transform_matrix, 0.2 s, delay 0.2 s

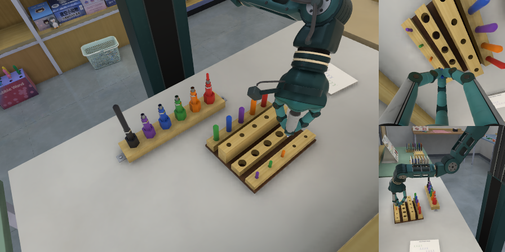R 568 -61 93, 0 0 -100, -47 88 0, 1, tips 0 -8 152, 8 5 152, -9 5 152. Camera 746 -411 546, -56 31 -77, 59 80 -11
matrix: -0.880 -0.475 0.001 0.568 -0.475 0.880 -0.002 -0.061 0.000 -0.002 -1.000 0.093; gripper: 0.001; thumb: 0.000 -0.008 0.152; index: 0.008 0.005 0.152; middle: -0.009 0.005 0.152

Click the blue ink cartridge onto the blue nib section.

matrix: -0.880 -0.474 0.000 0.499 -0.474 0.880 -0.002 -0.113 0.001 -0.002 -1.000 0.122; gripper: 0.006; thumb: 0.000 0.007 0.143; index: -0.012 -0.007 0.137; middle: 0.011 -0.007 0.137
